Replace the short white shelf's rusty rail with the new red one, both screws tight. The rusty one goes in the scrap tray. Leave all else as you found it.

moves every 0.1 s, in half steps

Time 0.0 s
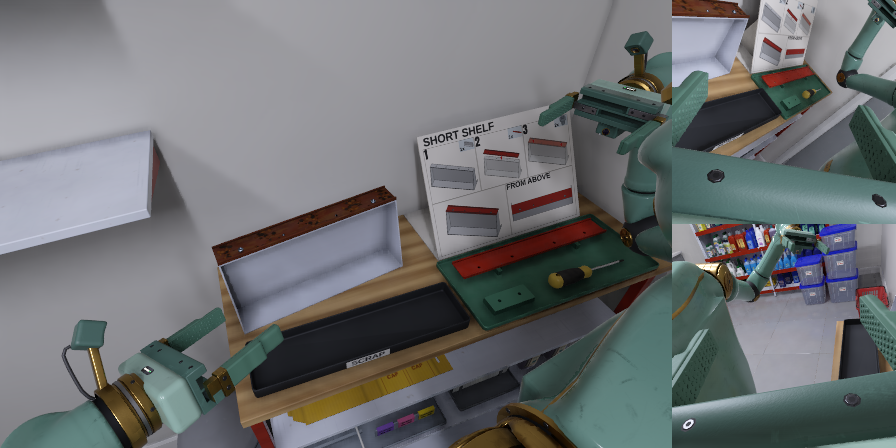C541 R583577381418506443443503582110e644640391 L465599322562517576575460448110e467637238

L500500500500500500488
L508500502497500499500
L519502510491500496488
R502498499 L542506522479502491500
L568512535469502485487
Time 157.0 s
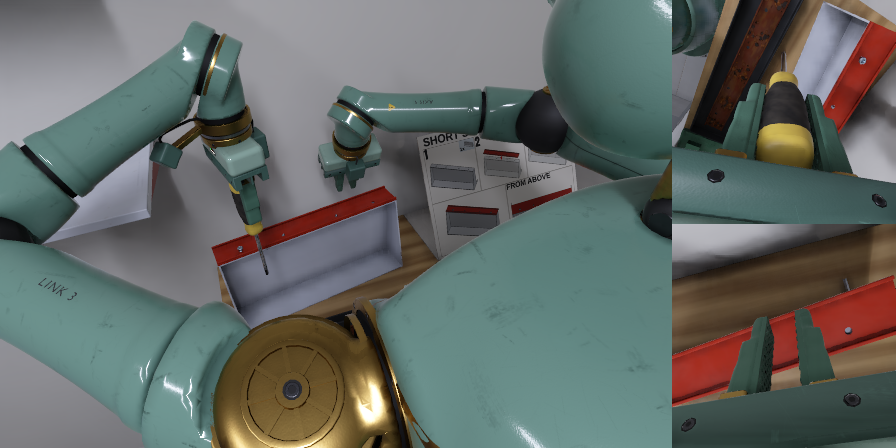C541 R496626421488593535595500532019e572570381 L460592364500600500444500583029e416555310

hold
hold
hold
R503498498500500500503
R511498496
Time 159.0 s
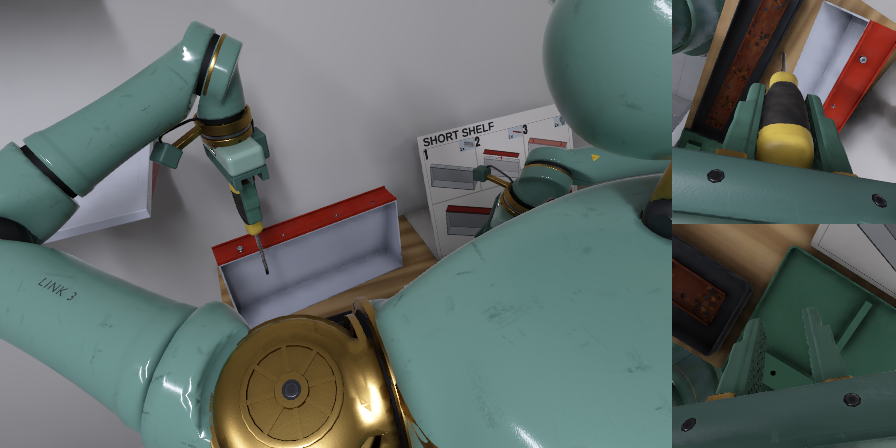C541 R562649395467593518546499589030e652579372 L460592364500600500444500583029e416555310

R600566453497444499500
R595562454497446499500
R581552461499456498500
R562540472499466498500
R537524484499478498500
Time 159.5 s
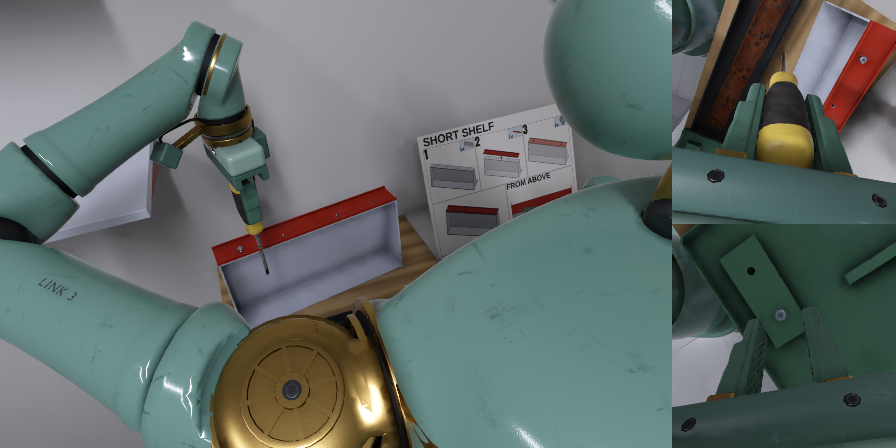C541 R588665383462593500499500600030e666579358 L460592364500600500444500583029e416555310

R518510492499490498500
R507504496
R502500499500498500500
hold
R500498500500500500500
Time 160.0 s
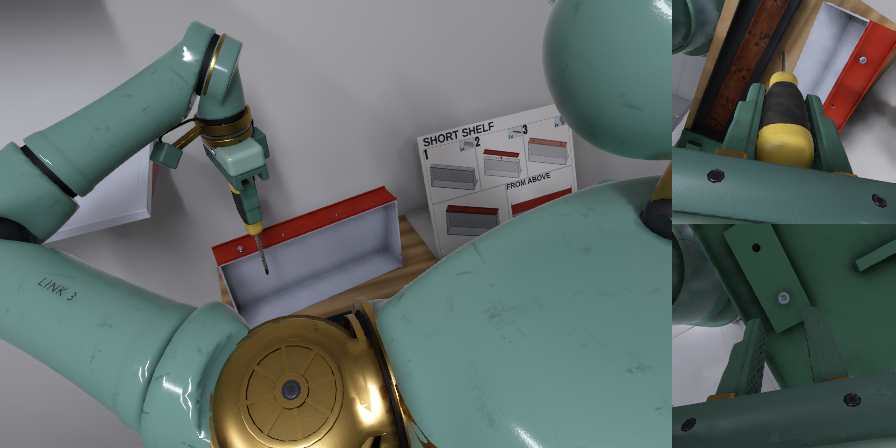C541 R590667382462593498494500600030e667579357 L459592364500600500444500583029e416555310

hold
hold
R495504498500500500496
R486510499500500500492
R477518499
R472522499500502500497
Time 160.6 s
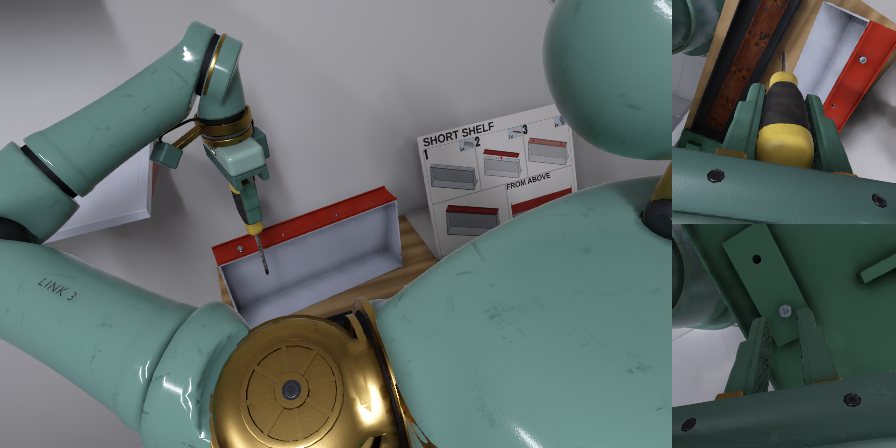C541 R586670382463593498494500600019e665580359 L459592364500600500444500583029e416555310

R477522499
R486520499
R496516500
R500512500
hold
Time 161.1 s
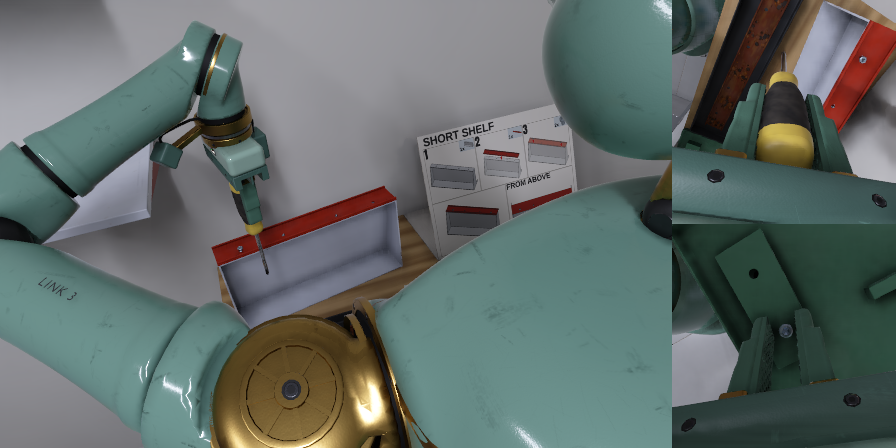C541 R584674382462593498495500600019e661584362 L460592364500600500444500583029e416555310

hold
R500500500500500500493
hold
R500500500500500500496
hold
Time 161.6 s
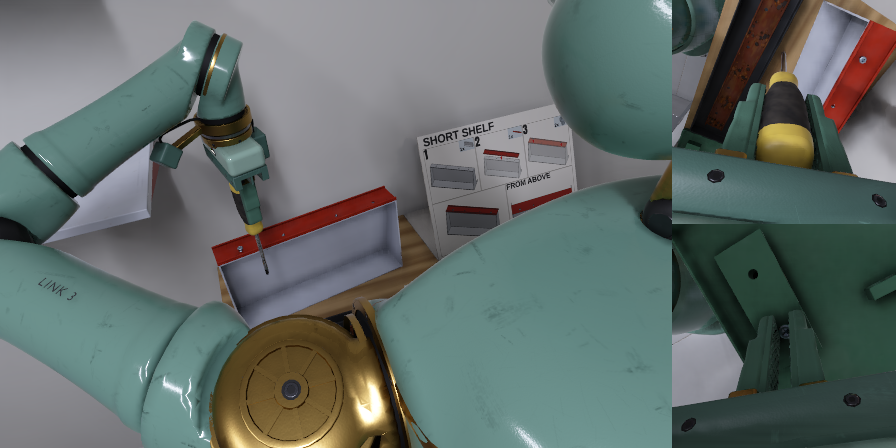C541 R584675382462593498495500600010e661584362 L459592364500600500444500583029e416555310

R500498500500500500497
hold
R500498500502500499497
R500500500502500499497
R500500500500500500497
R499500498500500500497
R501498497500500500497
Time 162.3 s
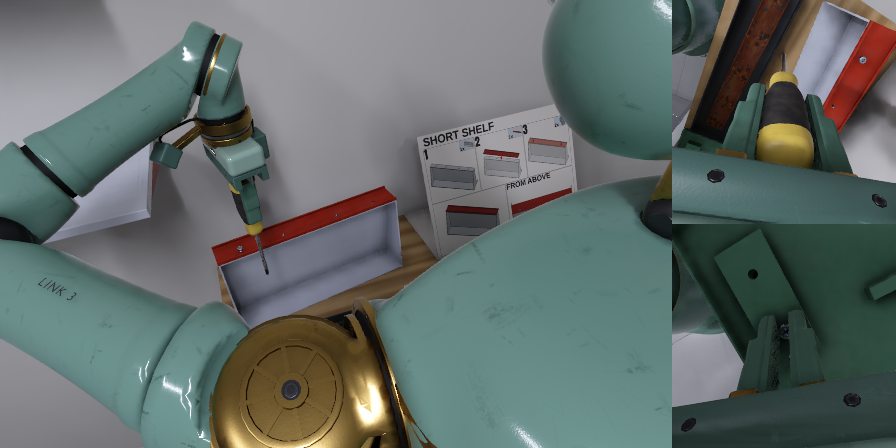C541 R584675382463593498495500600010e661584362 L459592364500600500444500583029e416555310

R502498499500500500497
R500498500500500500497
R500498500500500500497
R500494500
R500486500e503488501
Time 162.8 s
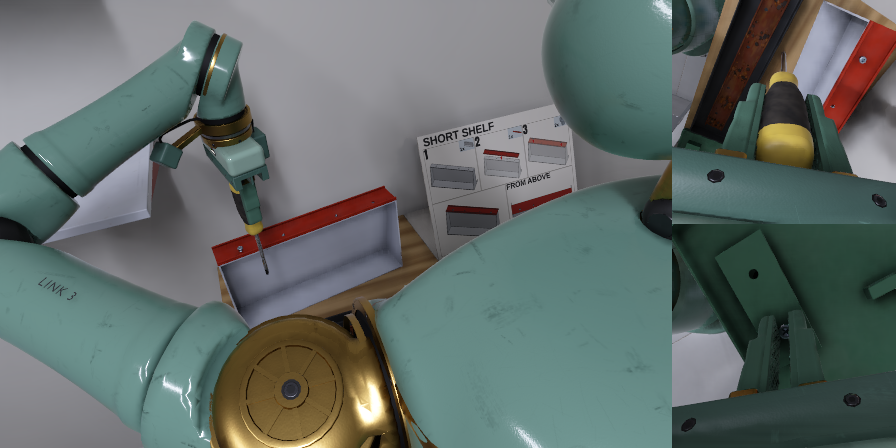C541 R584674382463593498495500600010e661583362 L459592364500600500444500583029e416555310

R499476498500500500497e506484499
R499468498e509486495
R490464503500504500500e504486500
R476462511501510502500
R454456521501518502500
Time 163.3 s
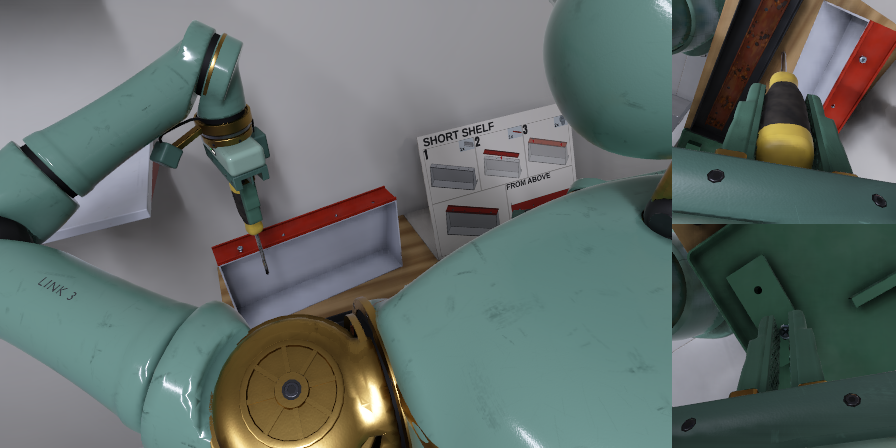C541 R580665384462593500500500600010e662580362 L460592364500600500444500583029e416555310

R432448531500526500500
R415438541500532500497
R404432545501538502497
R400428547501540502497
R400426547501540502497
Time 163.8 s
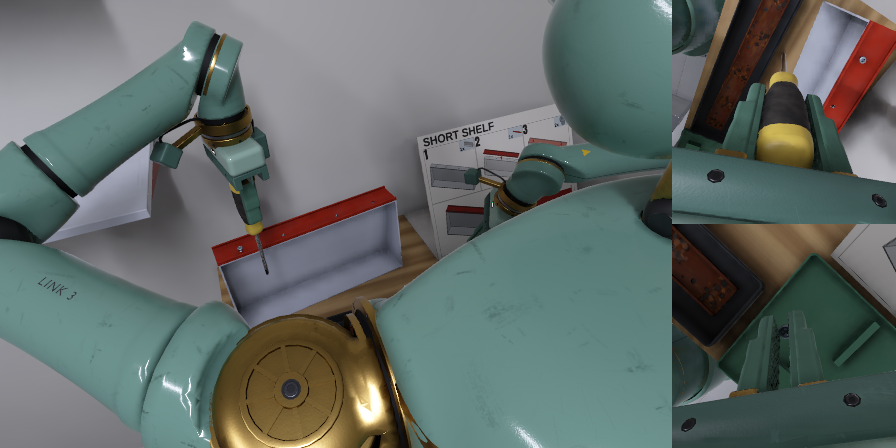C541 R556648395465593511532500595010e647579375 L459592364500600500444500583029e416555310

R401426544501540502497e408474553
R401426544501540502497
R401428544501540502497
R401430544501538502497
R406442541501534502497
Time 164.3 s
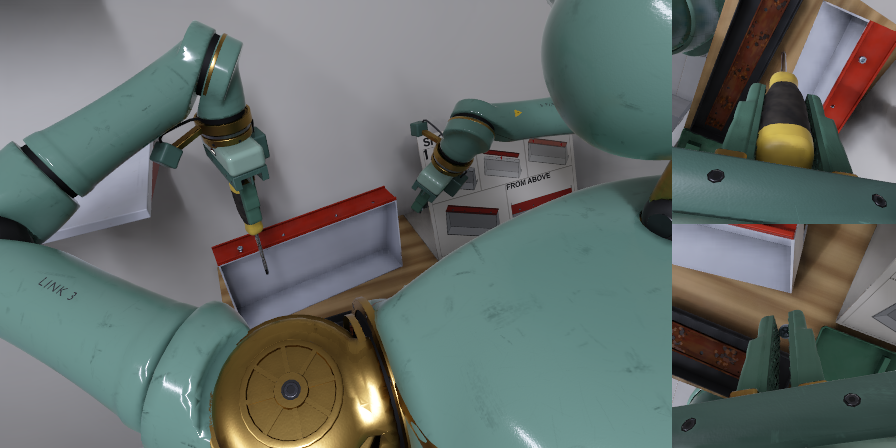C541 R532631407470593522561501579009e620571387 L459592364500600500444500583029e416555310

R411456538501528502497
R426478532503518501497
R442494523503508501497
R467500514501502502497
R487502505
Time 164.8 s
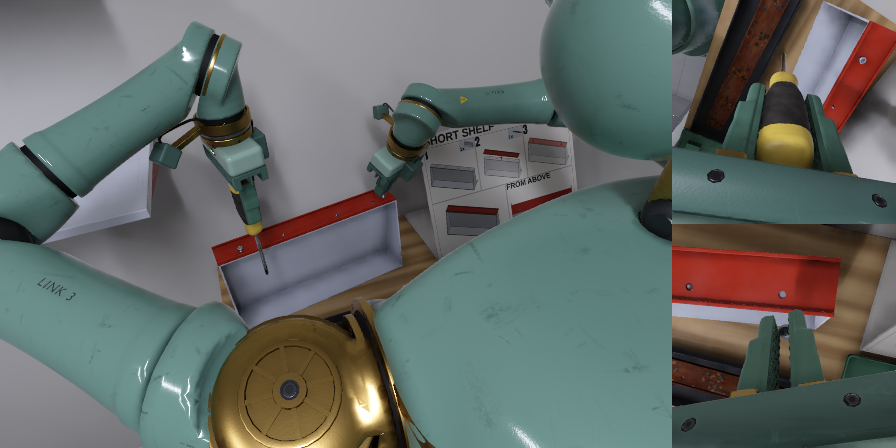C541 R514626415474593527572501569009e600569388 L459592364500600500444500583029e416555310

hold
R503502501502500499500
hold
hold
hold
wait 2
